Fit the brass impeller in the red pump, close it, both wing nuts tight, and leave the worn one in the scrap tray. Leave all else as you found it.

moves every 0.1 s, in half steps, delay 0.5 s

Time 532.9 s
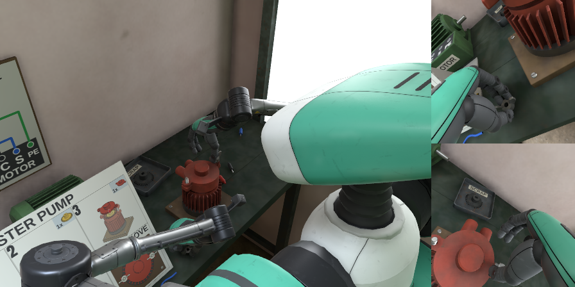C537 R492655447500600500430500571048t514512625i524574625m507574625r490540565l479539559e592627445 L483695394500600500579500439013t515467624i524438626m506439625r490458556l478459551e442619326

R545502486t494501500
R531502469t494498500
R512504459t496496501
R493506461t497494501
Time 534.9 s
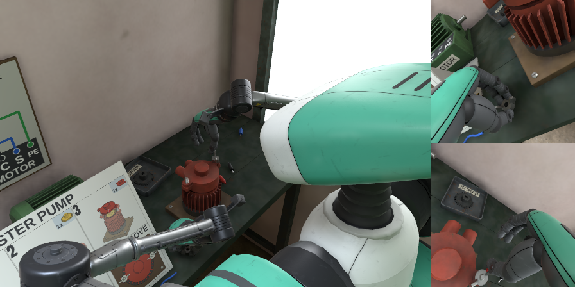C537 R496655455500600500430500571036t520524624i524574625m507574625r490540565l479539559e597625445 L483695394500600500579500439013t515467624i525439626m506439625r490457556l478458551e442619326

R476504474t500493501
R471502483t503494501
R469500491t504496501
R476500500t506498500
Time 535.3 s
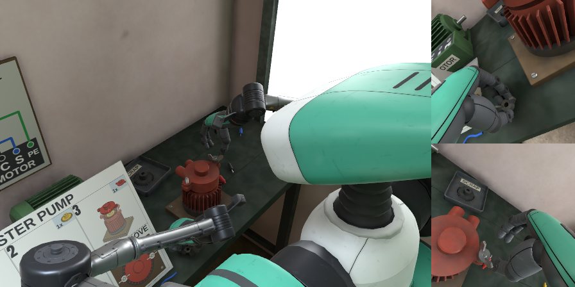C537 R501655450499600500430499571034t514526624i524574625m507574625r490540565l479539559e602625444 L483695394500600500579500439013t515467624i525439626m506439625r490457556l478458551e442619326

R485498507t507501500
Rt506503500
Rt505505500
Rt504507499
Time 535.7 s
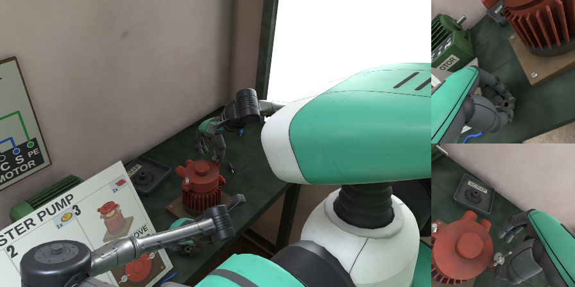C537 R496656445500600500430500571043t510517625i524574625m507574625r490540565l479539559e597626445 L483695394500600500579500439013t515467624i525439626m506439625r490457556l478458551e442619326

Rt503508499
Rt503508499
Rt502507499
R495498510t501507500
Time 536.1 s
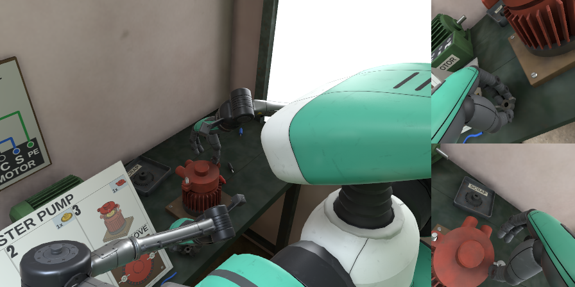C537 R494656446500600500430500571046t515513625i524574625m507574625r490540565l479539559e594627445 L483695394500600500579500439013t515467624i525439626m506439625r490457556l478458551e442619326

R483496531t500507500
R482494547
R504496549t498508499
R529496535t496506499
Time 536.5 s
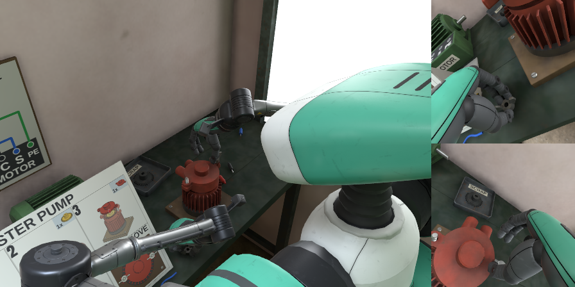C537 R494656446500600500430500571042t517517624i524574625m507574625r490540565l479539559e594627445 L483695394500600500579500439013t515467624i525439626m506439625r490457556l478458551e442619326

R545498514t495502499
R547500494t495499500
R536502475t496496500
R520502462t497494501
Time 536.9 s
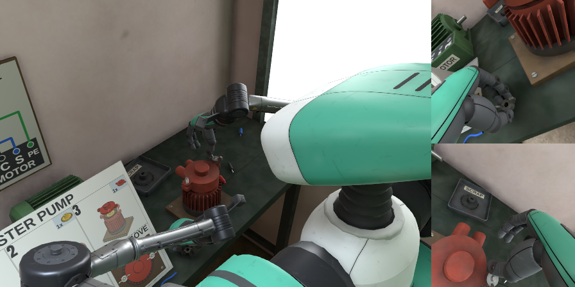C537 R491655452500600500430500571039t519521625i524574625m507574625r490540565l479539559e592626445 L483695394500600500579500439013t515467624i525439626m506439625r490457556l478458551e442619326

R500504458t498493501
R485506465t499492501 Lt503488497
R476506474t501492501
R475504484
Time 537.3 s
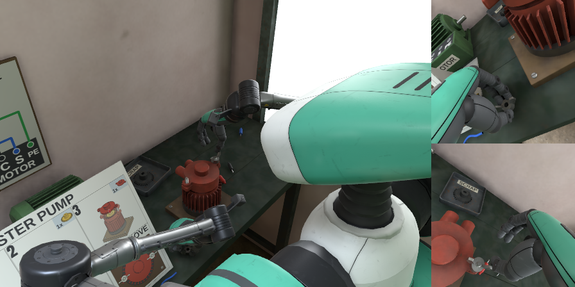C537 R499655454499600500430500571033t516527623i524574625m507574625r490540565l479539559e600625445 L483695394500600500579500439013t515467624i525439626m506439625r490457556l478458551e442619326

R480500494t504496500
R484498503t505499500
R481498506t506501500
R477500510t506503500
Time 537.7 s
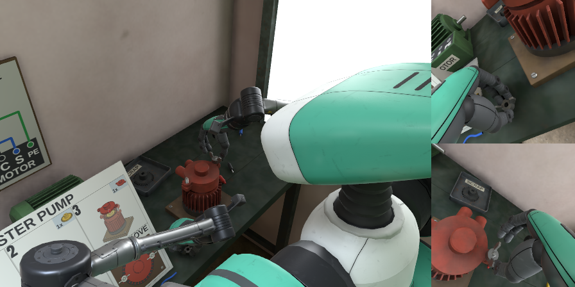C537 R499656447500600500430500571038t511521624i524574625m507574625r490540565l479539559e600626444 L483695394500600500579500439013t515467624i525439626m506439625r490457556l478458551e442619326

R478500520t506505500
R482500524t505508500
R490498519t503510500
Rt500513499
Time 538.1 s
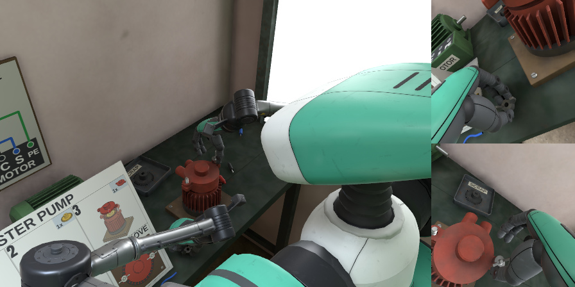C537 R495656446500600500430500571045t512514624i524574625m507574625r490540565l479539559e596627445 L483695394500600500579500439013t516467624i525439626m506439625r490457556l478458551e442619326

Rt499516499
R497500506t498518499
Rt497520498
Rt497521498
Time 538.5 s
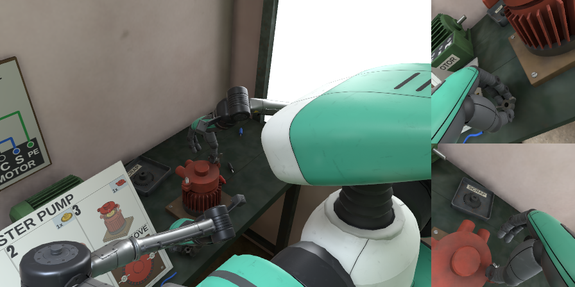C537 R492656449500600500430500571050t518509625i524574625m507574625r490540565l479539559e592627445 L483695394500600500579500439013t516467624i525439626m506439625r490457556l478458551e442619326

Rt497522497
Rt496523497
Rt496523496
Rt496524496
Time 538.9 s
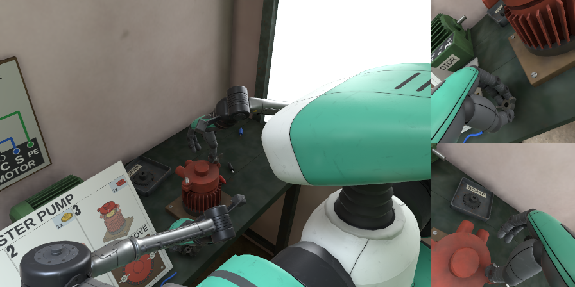C537 R492656449500600500430500571049t519510625i524574625m507574625r490540565l479539559e592627445 L483695394500600500579500439013t516467624i525439626m506439625r490457556l478458551e442619326

Rt496524496
Rt496524495
Rt495524495
Rt495525494
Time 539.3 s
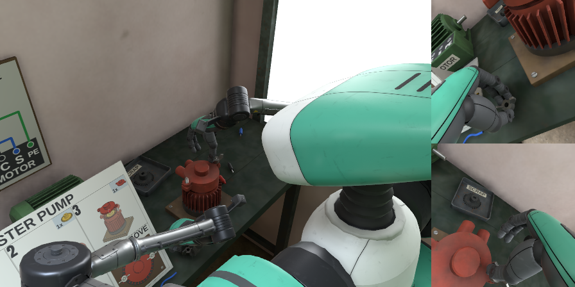C537 R492656448500600499430500571046t518514625i524574625m507574625r490540565l479539559e592627445 L483695394500600500579500439013t516467624i525439626m506439625r490457556l478458551e442619326

hold
R498500518t495525494 L500488502
R499498530 L500460502
R501498538t495525494 L498430502
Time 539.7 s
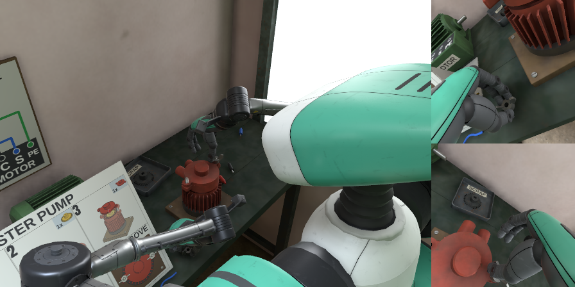C537 R492656448500600499430500571043t517516625i524574625m507574625r490540565l479539559e592627445 L483695394500600500579501439013t516467624i525439626m506439625r490457556l478458551e442619326

R502498542t493526494 L498410502e491454487
R504500541t490527493 L500398504t502487496e493446489
R505500537t488529493 L500392504t502485495i497509497m500504498e497444490
R500500520 L499398506t502483494i497510497m500505498e497450490
